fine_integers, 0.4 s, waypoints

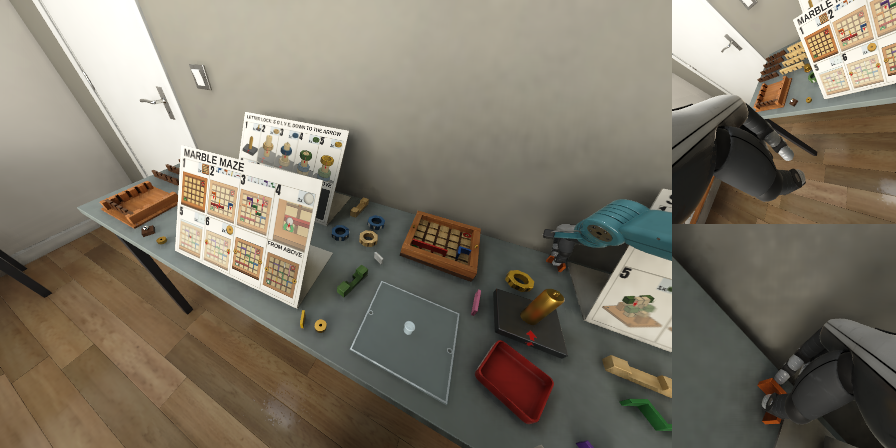R 428 -705 23, -13 -12 -98, 72 -69 -1, 7, tips 15 31 125, 15 63 126, 6 44 74. L 381 423 328, 0 0 -100, -100 0 0, 6, tips 15 -31 124, 16 -62 125, 6 -44 74. Base. Head -14 41. Camera 178 -20 500, 73 -18 -66, -24 -97 0
42814,-70535,2258,28228,12041,-2521,734,1509,3077,12467,1519,6266,12557,646,4356,7420,38064,42345,32753,22194,-22207,-22,643,1514,-3132,12413,1555,-6162,12541,643,-4387,7439,0,0,0,-2459,7167

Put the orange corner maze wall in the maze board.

42808,-70542,2271,28226,12043,-2521,0,1514,4057,12477,1685,5273,12578,638,4364,7381,38066,42343,32750,22193,-22206,-22,667,1470,-3070,12396,1516,-6142,12465,655,-4373,7448,1,-9,-3,-2456,7167
